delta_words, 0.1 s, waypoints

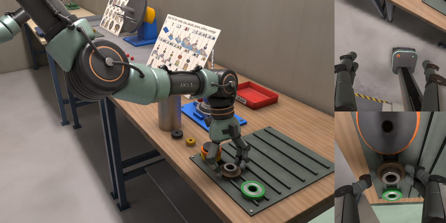R 150 521 630, 13 97 -21, 86 -1 51, 55, tips 0 -36 145, 12 35 146, -12 36 146. L -446 370 1195, 0 100 0, 76 0 -64, 126, tips 0 75 145, 12 -74 147, -12 -74 147. Base. Camera 550, -1 48 88, 100 3 0

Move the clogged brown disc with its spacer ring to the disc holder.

R right 1 up 8 near 1 tipaway 0 open 6t500496500i500504500m500504500 L right 0 tipaway 0 B500500500
